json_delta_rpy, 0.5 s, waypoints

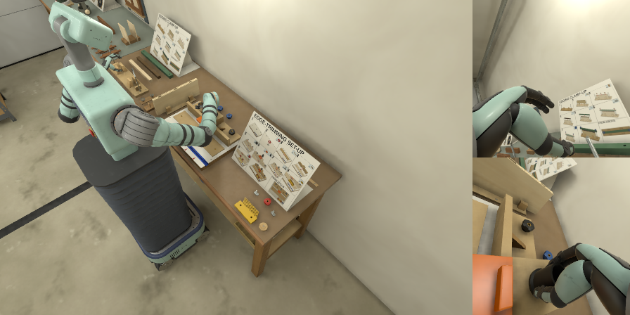R 512 48 111, 2 -1 -100, 70 71 1, 27, tips 15 19 104, 18 59 105, 4 59 105. L 253 619 252, 78 14 -61, -46 -54 -71, 60, tips 12 -3 104, 18 -76 105, 4 -76 105. Base. Camera -125 -911 1182, 39 46 -80, 76 -64 0

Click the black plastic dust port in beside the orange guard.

{"right": {"position": {"x": -1.2, "y": 0.0, "z": -15.3}, "grip": 0.16, "thumb": {"thumb_x": 4.2, "thumb_y": 41.8, "thumb_z": -21.7}, "index": {"index_x": -1.0, "index_y": -28.4, "index_z": -12.4}, "middle": {"middle_x": 0.1, "middle_y": -17.0, "middle_z": -6.9}}, "left": {"position": {"x": -1.3, "y": 0.2, "z": 0.1}, "rotation": {"roll": -0.2, "pitch": 0.2, "yaw": 0.0}, "thumb": {"thumb_x": 0.2, "thumb_y": 0.5, "thumb_z": -0.2}, "index": {"index_x": 0.1, "index_y": -1.3, "index_z": 0.0}, "middle": {"middle_x": 0.0, "middle_y": -0.7, "middle_z": -0.2}}, "base": {"forward": -0.1, "left": -0.2, "turn_left": 0.0}}
